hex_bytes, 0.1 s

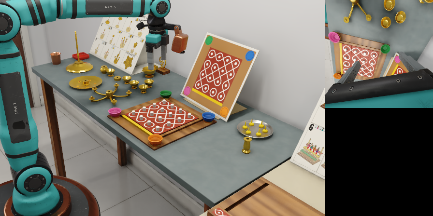R -21 525 1402, 0 100 0, 42 0 91, 110. Camera 703, 0 46 89, 100 0 0

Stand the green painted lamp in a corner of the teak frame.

80C7EB7FF80080080000E
